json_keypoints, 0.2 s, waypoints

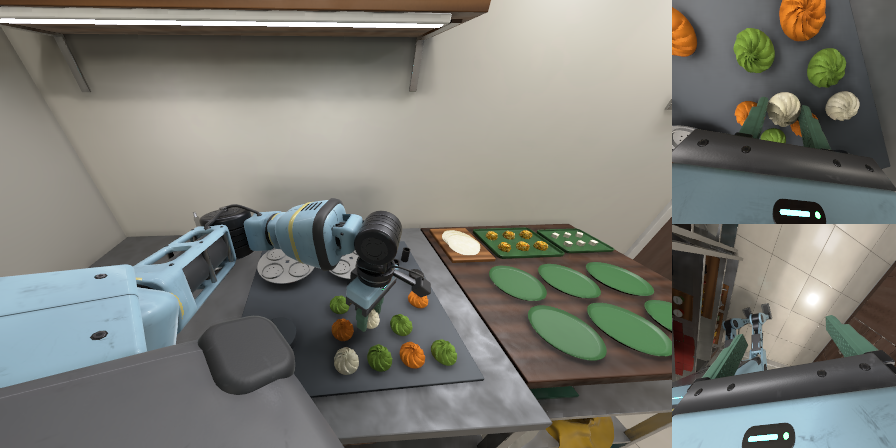R 314 -386 1153, 0 0 -100, 0 -100 0, 110. L 438 252 891, 0 0 -100, -99 -13 0, 44. Base. Head 49 32. Camera 181 67 1313, 56 64 -52, 75 -66 0
{"right": {"points": [314.3, -386.3, 1273.1, 314.2, -321.2, 1153.1, 314.3, -451.2, 1153.0]}, "left": {"points": [437.2, 251.3, 1010.6, 405.9, 247.4, 890.5, 469.3, 255.9, 890.7]}, "base": [0.0, 0.0, 0.000], "head": [0.851, 0.551]}

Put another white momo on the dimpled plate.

{"right": {"points": [314.0, -385.9, 1273.3, 314.0, -320.9, 1153.3, 314.0, -450.9, 1153.3]}, "left": {"points": [421.4, 286.3, 1030.2, 390.2, 282.3, 910.1, 453.0, 290.8, 910.2]}, "base": [-0.1, 0.1, 0.000]}
